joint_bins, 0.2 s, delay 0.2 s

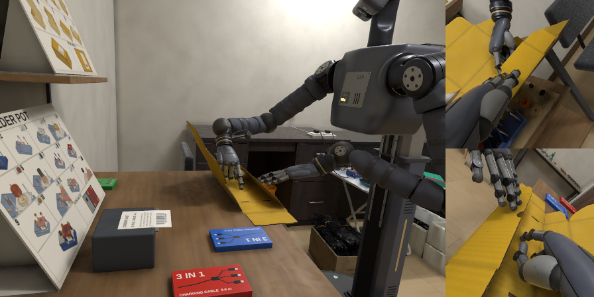R joints 38 33 -49 88 84 -70 -61, 490 -99 782, 0 8 -100, -4 100 8, 0, tips 33 78 94, 29 115 119, 5 40 64, -10 37 59, -22 38 55. L joints -12 23 -49 131 -18 -61 30, 324 18 778, 21 -10 -97, -87 44 -24, 30, tips 56 -104 74, 27 -144 97, 5 -154 100, -18 -146 97, -39 -121 88. Torso joints 681. Base. Camera 758 859 1133, -23 -95 -22, -97 22 5

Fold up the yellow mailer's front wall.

128 128 128 127 128 128 127 1 128 128 128 128 127 128 128 128 128 128 128 128 128 128 128 120 155 130 134 137 155 128 79 128 128 128 128 128 128 129 128 128 128 127 127 128 128 128 128 128 128 128
